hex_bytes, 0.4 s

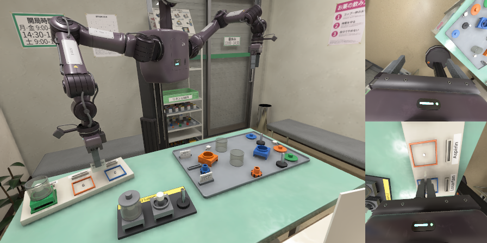R -333 356 555, 0 100 0, -57 0 82, 4. L 432 75 1105, 0 100 0, -53 0 -85, 110. Base. Camera 452, -2 35 94, 100 5 0

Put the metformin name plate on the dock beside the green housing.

C959B782C8018017CAFF0800800800800800800000800800800
